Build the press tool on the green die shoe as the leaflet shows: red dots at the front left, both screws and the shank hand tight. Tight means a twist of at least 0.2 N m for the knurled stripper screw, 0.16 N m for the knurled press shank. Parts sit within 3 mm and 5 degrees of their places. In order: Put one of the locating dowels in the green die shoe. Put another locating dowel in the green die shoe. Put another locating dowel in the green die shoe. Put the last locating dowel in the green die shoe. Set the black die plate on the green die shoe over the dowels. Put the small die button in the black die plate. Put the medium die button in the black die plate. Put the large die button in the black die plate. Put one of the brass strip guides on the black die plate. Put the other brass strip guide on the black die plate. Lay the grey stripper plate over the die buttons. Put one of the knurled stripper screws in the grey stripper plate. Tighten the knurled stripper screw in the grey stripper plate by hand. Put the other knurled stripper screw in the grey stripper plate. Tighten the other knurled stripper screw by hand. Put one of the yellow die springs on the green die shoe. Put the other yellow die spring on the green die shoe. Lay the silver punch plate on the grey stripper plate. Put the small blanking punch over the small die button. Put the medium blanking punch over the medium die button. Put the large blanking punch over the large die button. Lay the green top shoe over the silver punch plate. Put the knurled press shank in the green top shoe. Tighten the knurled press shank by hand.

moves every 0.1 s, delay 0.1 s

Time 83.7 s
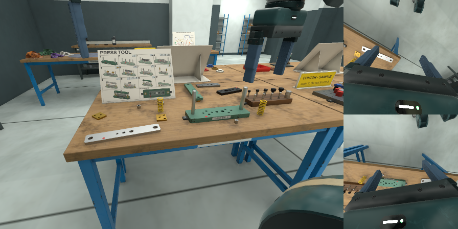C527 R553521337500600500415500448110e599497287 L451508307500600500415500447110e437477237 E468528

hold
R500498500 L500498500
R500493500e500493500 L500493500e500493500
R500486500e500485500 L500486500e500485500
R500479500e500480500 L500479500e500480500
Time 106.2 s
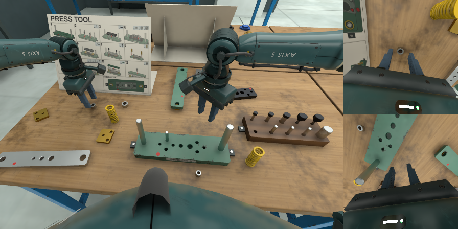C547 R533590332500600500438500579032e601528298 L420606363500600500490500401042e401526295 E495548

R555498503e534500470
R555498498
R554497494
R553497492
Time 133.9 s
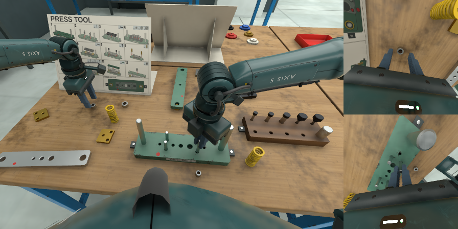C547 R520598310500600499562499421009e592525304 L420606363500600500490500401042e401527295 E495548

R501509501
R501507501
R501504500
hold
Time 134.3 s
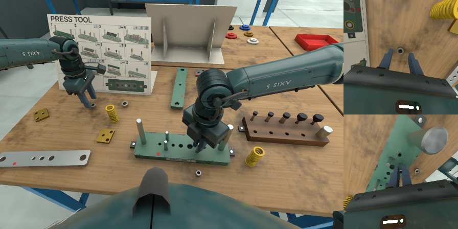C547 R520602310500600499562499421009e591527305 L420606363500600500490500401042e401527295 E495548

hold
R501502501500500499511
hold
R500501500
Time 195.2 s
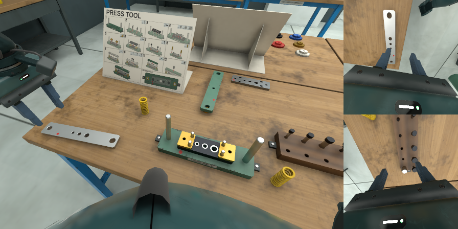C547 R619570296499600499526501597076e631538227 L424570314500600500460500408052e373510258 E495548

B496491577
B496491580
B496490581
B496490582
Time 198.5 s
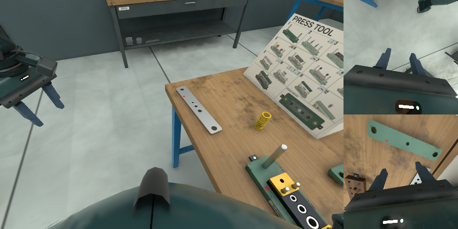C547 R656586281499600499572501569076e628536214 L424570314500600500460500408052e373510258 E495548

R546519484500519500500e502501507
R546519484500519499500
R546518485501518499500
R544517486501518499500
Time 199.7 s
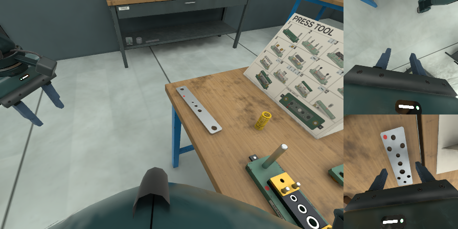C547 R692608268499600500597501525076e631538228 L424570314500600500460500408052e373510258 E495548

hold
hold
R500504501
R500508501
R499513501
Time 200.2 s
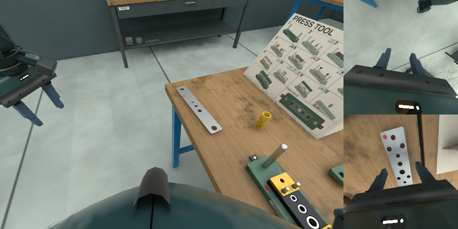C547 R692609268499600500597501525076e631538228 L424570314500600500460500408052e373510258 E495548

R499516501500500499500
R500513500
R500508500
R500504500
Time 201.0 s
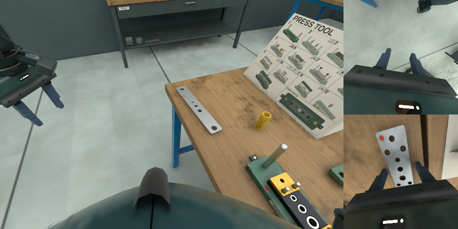C547 R692615268500600500597500525072e631539230 L424570314500600500460500408052e373510258 E495548

R500500500500500500460
R500500500500500500460
R500500500500500500460
R500500500500500500490
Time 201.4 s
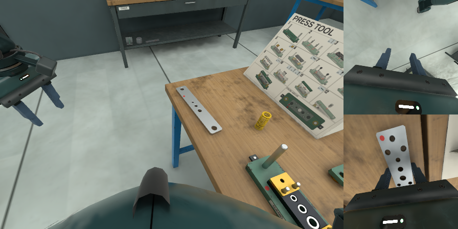C547 R692615268500600500597500525054e631538230 L424570314500600500460500408052e373510258 E495548

R500500500500500500490
R500500500500500500490
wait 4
R500494500
R499487500
R495481502500499500500
R489479504500498500500
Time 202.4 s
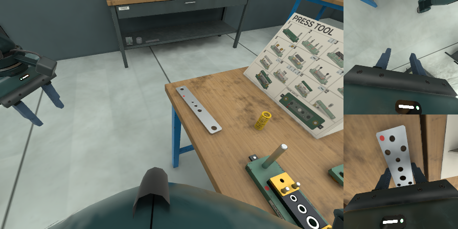C547 R691612268500600500597500525054e631538227 L423570314500600500460500408052e372510258 E495548

R478480508500496500500
R468485511500494500500e495501476
R459488514501493500500
R453488516501492501500
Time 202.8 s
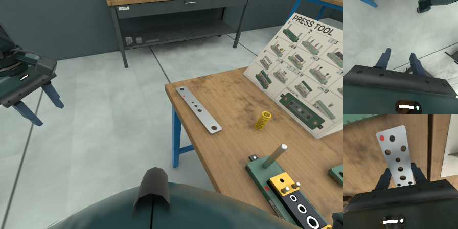C547 R681606272500600499595500532054e629538218 L423570314500600500460500408052e372510258 E495548

R451488516500491501500
R450488516500491500500e497500489
R450488516500491500500e498501493
R450487517500491501500e499501497
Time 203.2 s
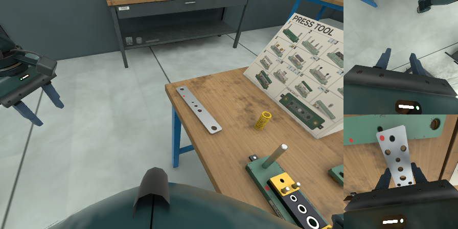C547 R660602280500600500590500544054e628537213 L423570314500600500460500408052e372510258 E495548

R450488517500491501500
R450488517500492501500
R450488517500492501500
R451488517500491501500
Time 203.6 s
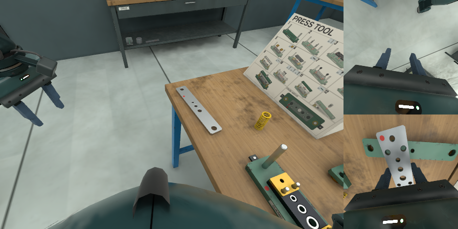C547 R642598286500600499584501554054e628536214 L423570314500600500460500408052e372510258 E495548

R451488517500491500500e504502518
R451488516500491500500
R451488516500491501500
R451488516500491501500
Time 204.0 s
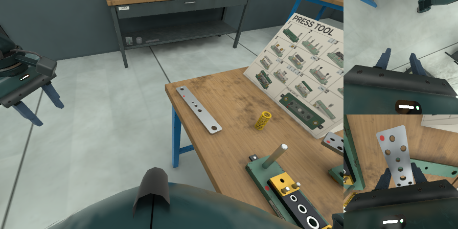C547 R621594294500600499576501565054e630536221 L423570314500600500460500408052e372510258 E495548

R454489516500492500500
R458490514500492500500
R469492510500494501500
R481494506
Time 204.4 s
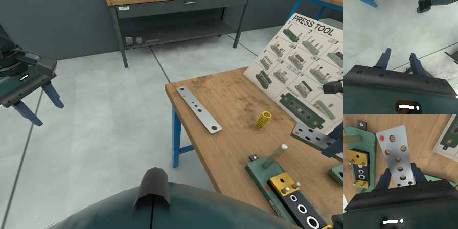C547 R601590301500600499568501574054e632534234 L424570314500600500460500408052e373510258 E495548

R492495503501499500500
hold
hold
hold
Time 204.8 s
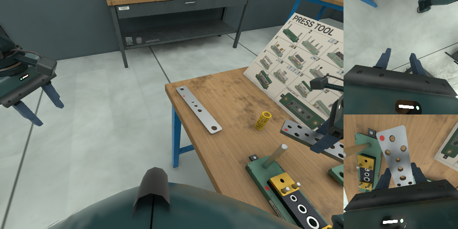C547 R597588303500600499565501576054e632534238 L424570314500600500460500408052e373510258 E495548

B500500498
B500501492
B500502483
B499503474
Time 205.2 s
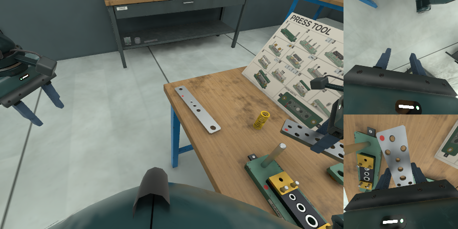C547 R597588303500600499566501576054e632534238 L424570314500600500460500408052e372510258 E495548

B499504466
B499505458
B499506451
B499506443
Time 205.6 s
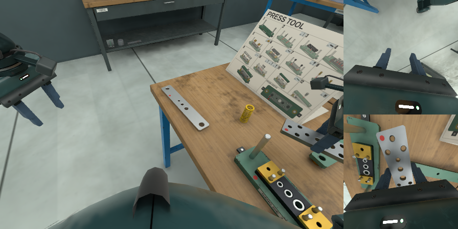C547 R597588303500600499566501575054e632534238 L424570314500600500460500408052e373510258 E495548

B499507437
B498508431
B498509427
B499509424
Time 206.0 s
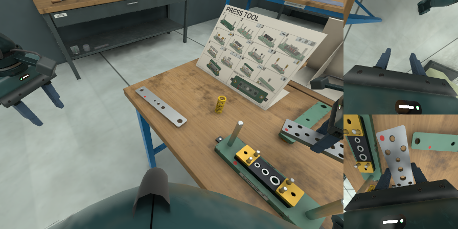C547 R597588303500600500566501575054e632534238 L424570314500600500460500408052e373510258 E495548

B499509421
R499498500 B498509418
B498509417
B499510418
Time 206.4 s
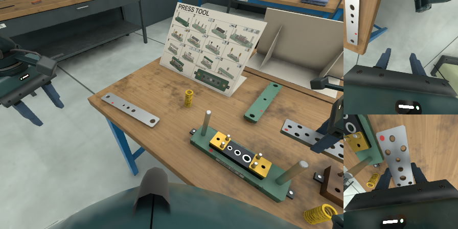C547 R596589303500600500566501575054e632534238 L423570314500600500460500408052e372510258 E495548

B499510419
B498509421
B498508424
B499508427
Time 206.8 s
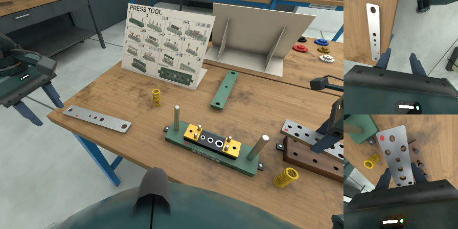C547 R597589303500600499566501576054e632534242 L424570314500600500460500408052e372510255 E495548

B499508432
B499507437
B499506444
B499506451
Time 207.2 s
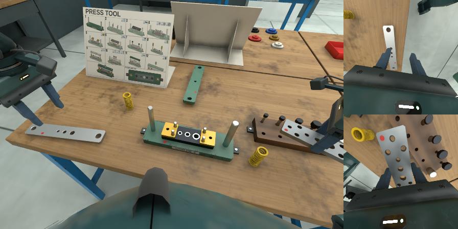C547 R596589303500600500566501575054e632534238 L423570314500600500460500408052e373510258 E495548

B499505459
B499504467
B499503475
B499502484
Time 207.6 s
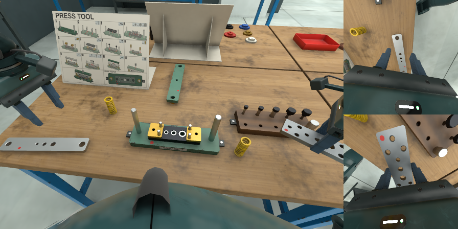C547 R596589303500600500566501575054e632534239 L424570314500600500460500408052e372510257 E495548

B500501492
hold
hold
hold
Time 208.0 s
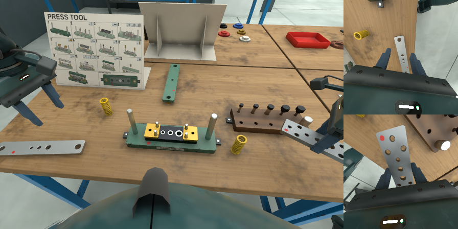C547 R596589303500600499566501576054e632534238 L424570314500600500460500408052e373510258 E495548

hold
R495498504500499500500
R488498511500498500500
R479499521500496500500
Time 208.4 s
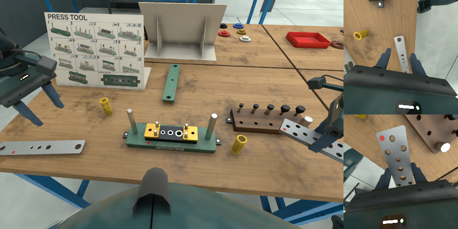C547 R595589305500600499565501576054e632534239 L423570314500600500460500408052e372510258 E495548

R471499529500493500500
R464499534500492500500
R461499536500492500500
R459500534501492500500
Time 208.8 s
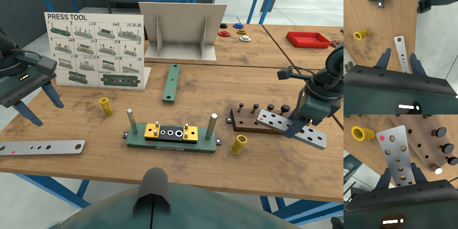C547 R583589318500600499557501582054e629533257 L423570314500600500460500408052e372510258 E495548

R458500532501491500500
R456499529501491500500e473497545
R453499526500491500500e471497544
R451499521500491500500e467498541
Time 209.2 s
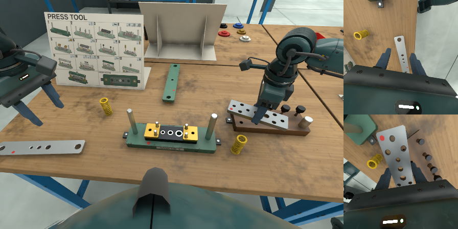C547 R562591333501600499545500590054e616533284 L424570314500600500460500408052e373510258 E495548

R450500517501491501500e467499536
R449500513501491501500e465499533
R447499509500491500500e463500531
R446499504500491500500e461499528
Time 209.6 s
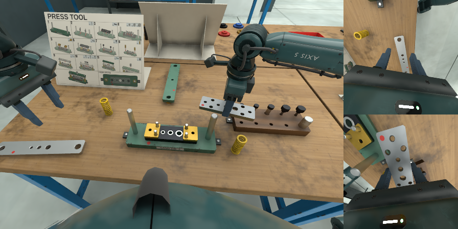C547 R543592339501600499534500594054e605533295 L424570314500600500460500408052e373510258 E495548

R446499501501491501500
R448499497501492501500
R448500494500492500500
R450500494500492500500
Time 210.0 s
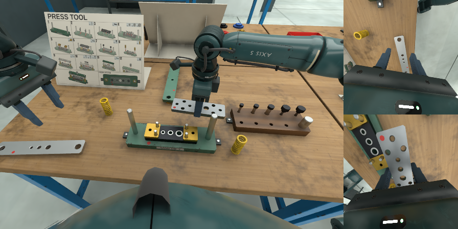C547 R517593340501600500520500598054e583534308 L424570314500600500460500408052e373510258 E495548

R454499494500493500500
R467498495500495500500
R480498496500497501500
R492498499
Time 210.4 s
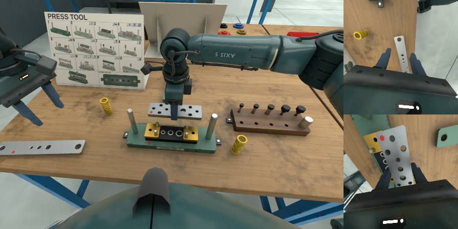C547 R502593338501600500512500599054e571534312 L424570314500600500460500408052e373510258 E495548

hold
R500497500
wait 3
R500498494
R499499488
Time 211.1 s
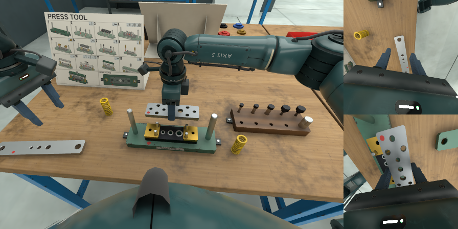C547 R501593338501600500512500599054e571535312 L424570314500600500460500408052e373510258 E495548

R499500480
R499500475
R499503477
R498506483
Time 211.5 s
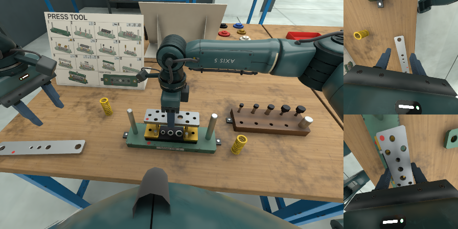C547 R501594329501600500512500599054e572535312 L424570314500600500460500408052e373510258 E495548

R499507491
R500507497
R500506499
R500504500
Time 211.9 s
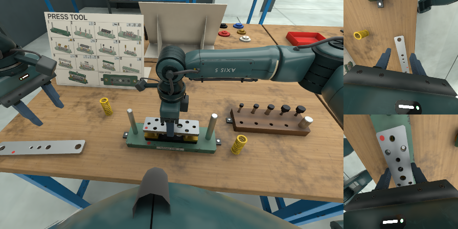C547 R500599326501600500512500599054e572537312 L424570314500600500460500408052e373510258 E495548

R500501500
hold
hold
R500501499
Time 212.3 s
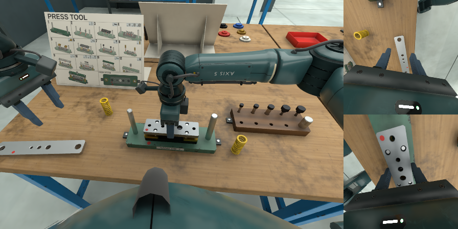C547 R500600326501600500512500599054e572538312 L424570314500600500460500408052e373510258 E495548

R500505499
R500506500
R500505500
hold
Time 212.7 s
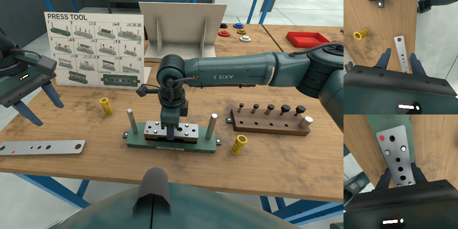C547 R500603326501600500512500599054e572539312 L424570314500600500460500408052e373510258 E495548

hold
hold
R500502499500499500510
hold
R500501500499500500500
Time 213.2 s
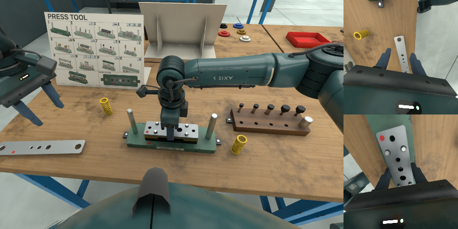C547 R500603326501600501511499599062e572540312 L424570314500600500460500408052e373510258 E495548

hold
hold
hold
R500493500
